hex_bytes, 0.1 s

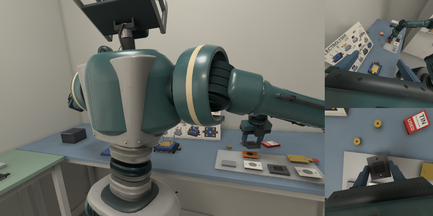R 382 345 718, 2 94 35, 100 0 -6, 55. L -100 -9 868, 83 56 0, -8 12 -99, 110. Base. Camera 419, -2 20 98, 100 8 0

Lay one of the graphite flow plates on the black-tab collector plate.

88E7047F584C8027258BE800800800800800800000800800800
